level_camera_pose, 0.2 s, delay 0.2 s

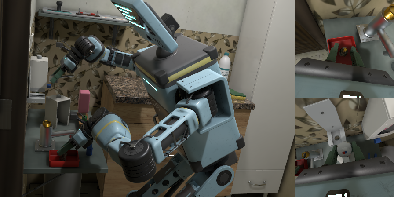R -369 458 1574, -59 79 -16, -26 0 97, 41. L -232 629 1226, -68 72 9, 13 0 99, 36. Base. Camera 1441, 4 30 95, 99 -14 0
R408614643441579484474500597041 L442657557432572509513500599036 B500500500

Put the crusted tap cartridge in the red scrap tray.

R408614644441579484474500597031 L442653557432572509514500599036
